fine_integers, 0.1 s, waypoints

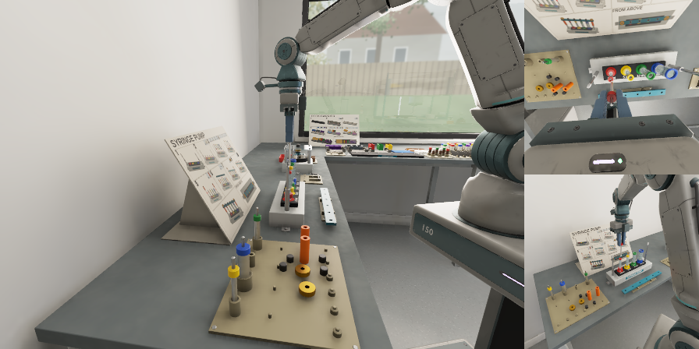R 473 -283 250, -1 0 -100, -34 -94 0, 16. Camera 679 421 338, -17 -95 -26, -98 18 -1
47284,-28262,24986,-30917,5421,90,1649

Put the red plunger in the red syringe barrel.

47459,-28076,23654,-30913,5432,99,0
